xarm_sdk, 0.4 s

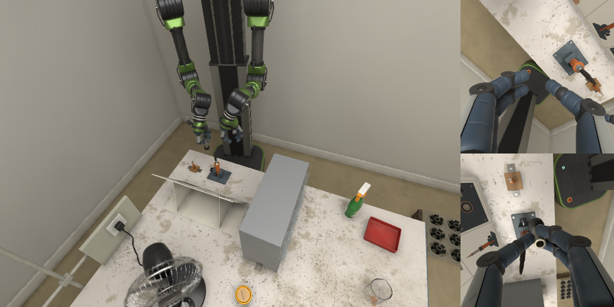R 483 -22 1010, -7 2 -100, -96 26 8, 3, tips 0 -12 145, 12 6 146, -12 11 147. L 497 143 1057, -4 10 -99, 47 -87 -11, 23, tips 0 20 145, 12 -19 146, -12 -19 146. Base. Camera 1327 387 1915, -64 -21 -74, -20 97 -10
right.set_servo_cartesian([483.4, -22.1, 1009.9, 175.6, 0.0, -105.0])
right.set_gripper_position(20)
right.move_thumb(0.0, -11.8, 145.1)
right.move_index(11.5, 5.5, 146.1)
right.move_middle(-11.5, 11.1, 146.9)
left.set_servo_cartesian([497.3, 143.3, 1056.6, -173.7, -0.6, 28.3])
left.set_gripper_position(153)
left.move_thumb(0.0, 20.4, 145.3)
left.move_index(11.5, -19.4, 146.5)
left.move_middle(-11.5, -19.4, 146.5)
base.move(0.0, 0.0, 0.0)

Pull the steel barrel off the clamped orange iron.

right.set_servo_cartesian([466.5, -40.8, 894.4, 175.6, -0.1, -105.1])
right.set_gripper_position(0)
right.move_thumb(0.0, -4.9, 142.4)
right.move_index(11.5, 2.5, 144.8)
right.move_middle(-11.5, 2.3, 143.8)
left.set_servo_cartesian([531.8, 41.9, 1030.2, -171.2, -0.1, 18.8])
left.set_gripper_position(155)
left.move_thumb(0.0, 21.1, 145.0)
left.move_index(11.5, -19.8, 146.6)
left.move_middle(-11.5, -19.7, 146.6)
base.move(0.1, 0.1, 0.0)
